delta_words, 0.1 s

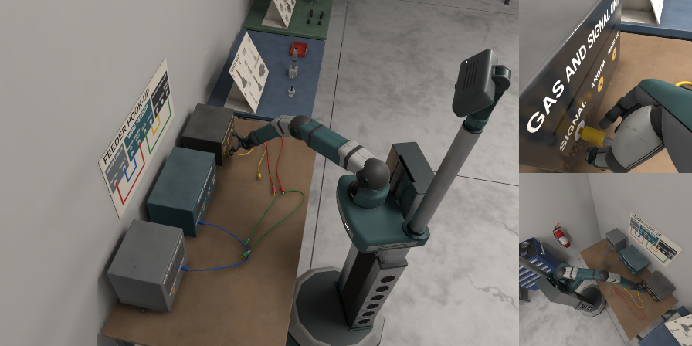R -94 1530 1483, -65 75 -14, 19 34 92, 17, tips 15 24 124, 15 69 125, 7 43 75. Base. Camera 2438, 3 75 66, 100 -4 0

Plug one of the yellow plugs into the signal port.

R right 0 tipaway 0 close 5t501504500i500496500m500500500 B500500500
